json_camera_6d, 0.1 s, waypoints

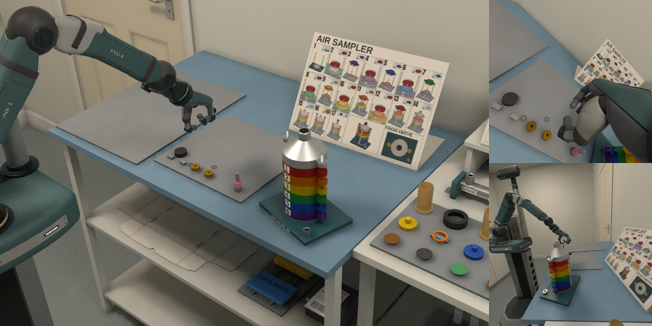R -118 -92 1820, 6 83 56, 73 -42 54, 11, tips 17 28 107, 18 65 108, 6 43 74. Base. Camera 1085, -6 -83 -56
{"arm": {"position": [-0.118, -0.092, 1.820], "rotation": [-0.681, -0.374, 0.630, 0.730, -0.416, 0.542], "gripper": 0.011, "thumb": [0.017, 0.028, 0.107], "index": [0.018, 0.065, 0.108], "middle": [0.006, 0.043, 0.074]}, "base": [0.000, 0.000, 0.000]}

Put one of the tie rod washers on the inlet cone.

{"arm": {"position": [-0.154, -0.052, 1.887], "rotation": [-0.705, -0.361, 0.610, 0.707, -0.426, 0.565], "gripper": 0.010, "thumb": [0.017, 0.029, 0.107], "index": [0.017, 0.065, 0.108], "middle": [0.006, 0.043, 0.074]}, "base": [0.000, 0.000, 0.000]}
